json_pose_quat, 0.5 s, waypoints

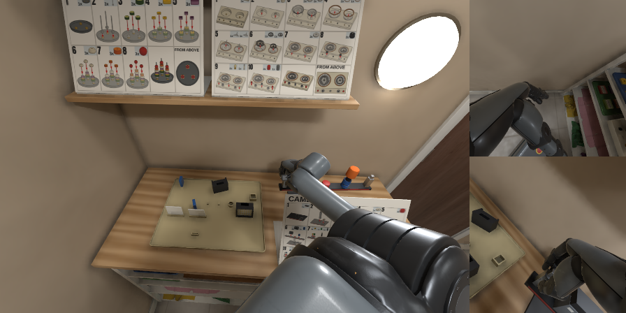R 357 -539 1077, 3 -4 -100, 86 -51 5, 19, tips 16 27 124, 25 64 124, 6 62 125, -14 43 56. L 245 303 725, 26 -76 -60, -49 -64 59, 96, tips 17 13 122, 29 -106 123, 6 -107 125, -18 -107 121. Base. Head -40 42. Camera 114 -54 1656, 57 -48 -67, -64 -77 0
{"right": {"position": [0.357, -0.539, 1.077], "rotation": [0.026, 0.870, 0.492, 0.001], "gripper": 0.019, "thumb": [0.016, 0.027, 0.124], "index": [0.025, 0.064, 0.124], "middle": [0.006, 0.062, 0.125], "ring": [-0.014, 0.043, 0.056]}, "left": {"position": [0.245, 0.303, 0.725], "rotation": [0.385, 0.875, -0.182, 0.229], "gripper": 0.096, "thumb": [0.017, 0.013, 0.122], "index": [0.029, -0.106, 0.123], "middle": [0.006, -0.107, 0.125], "ring": [-0.018, -0.107, 0.121]}, "base": [0.000, 0.000, 0.000], "head": [-0.697, 0.732]}

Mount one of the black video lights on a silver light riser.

{"right": {"position": [0.358, -0.538, 1.077], "gripper": 0.030, "thumb": [0.016, 0.023, 0.124], "index": [0.026, 0.070, 0.124], "middle": [0.006, 0.070, 0.125], "ring": [-0.013, 0.041, 0.065]}}
